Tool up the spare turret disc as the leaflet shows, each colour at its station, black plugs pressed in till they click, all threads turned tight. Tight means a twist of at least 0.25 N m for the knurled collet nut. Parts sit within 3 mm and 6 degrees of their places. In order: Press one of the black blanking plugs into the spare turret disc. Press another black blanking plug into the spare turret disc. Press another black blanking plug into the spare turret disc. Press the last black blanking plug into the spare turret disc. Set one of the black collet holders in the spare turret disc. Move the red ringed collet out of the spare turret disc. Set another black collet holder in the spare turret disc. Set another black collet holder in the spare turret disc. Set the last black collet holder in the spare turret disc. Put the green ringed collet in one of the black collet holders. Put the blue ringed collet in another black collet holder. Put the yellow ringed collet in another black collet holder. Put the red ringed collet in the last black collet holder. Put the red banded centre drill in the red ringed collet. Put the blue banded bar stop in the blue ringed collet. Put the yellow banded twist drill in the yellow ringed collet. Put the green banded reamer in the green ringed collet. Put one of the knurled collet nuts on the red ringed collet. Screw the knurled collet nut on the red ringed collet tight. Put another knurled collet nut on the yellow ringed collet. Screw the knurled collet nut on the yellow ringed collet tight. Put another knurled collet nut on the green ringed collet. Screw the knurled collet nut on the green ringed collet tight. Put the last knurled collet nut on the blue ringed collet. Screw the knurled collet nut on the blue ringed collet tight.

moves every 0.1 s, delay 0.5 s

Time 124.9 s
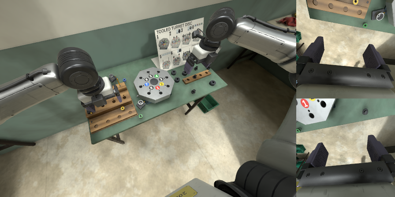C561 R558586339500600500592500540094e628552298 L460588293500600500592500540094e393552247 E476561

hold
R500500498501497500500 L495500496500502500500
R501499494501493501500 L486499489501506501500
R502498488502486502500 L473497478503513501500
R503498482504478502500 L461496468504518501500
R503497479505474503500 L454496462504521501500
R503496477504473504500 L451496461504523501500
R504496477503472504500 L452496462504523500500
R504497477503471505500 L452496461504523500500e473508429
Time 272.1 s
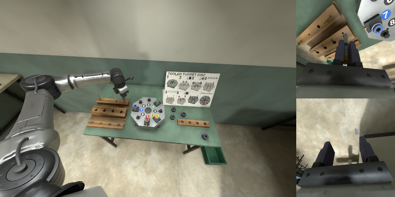C553 R603596198500600500600500497061e601569119 L458641358500600501565501424011e385583326 E540554

hold
hold
hold
L499501500
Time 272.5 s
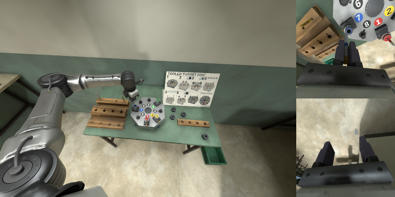C553 R603596198500600500600500497061e601569119 L472641350500600501565500424011e394586330 E540554

L499504500
L500506500
L500508500
L500510500
L500512500
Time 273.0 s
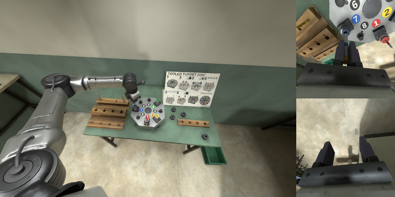C553 R603596198500600500600500497061e601569119 L473642350501600501565500424011e394587330 E540554

L500514500
L500515500
L500513500
L500510500
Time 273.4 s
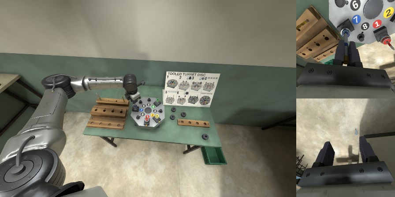C553 R603596198500600500600500497061e601569119 L473645350500600500565500424011e394588330 E540554

hold
hold
L500500500
hold
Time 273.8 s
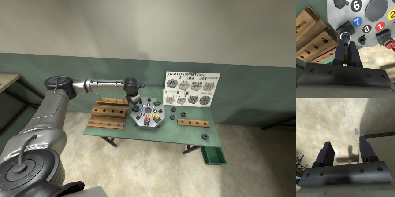C553 R603596198500600500600500497061e601569119 L473651350500600500565500424011e395590330 E540554

L500500500500500500510
L500500500500500500509
hold
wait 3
L500499500
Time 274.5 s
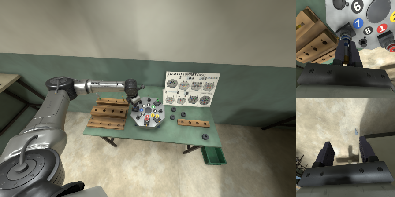C553 R603596198500600500600500497061e601569119 L473653350501600501565500424011e395591330 E540554

L500492500
L500481500
L499468501
L497459504500500500504
L488461511e490481498
